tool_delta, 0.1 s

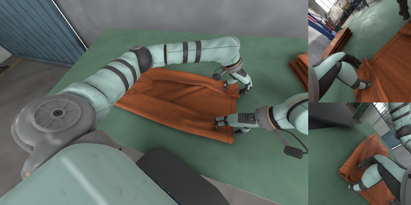R 205 448 128, 0 100 0, -93 0 37, 50, tips 13 8 105, 18 71 105, 3 71 105. L 281 454 297, -1 100 0, -93 0 37, 50, tips 11 -8 104, 18 -70 105, 3 -71 105. Base. Head 38 50. Camera 468, -12 86 50, 99 14 0

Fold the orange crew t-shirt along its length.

R500500503500500500501t500500500i500500500m500500500 L500501506500500500499t501500500i500500500m500500500 B500500500
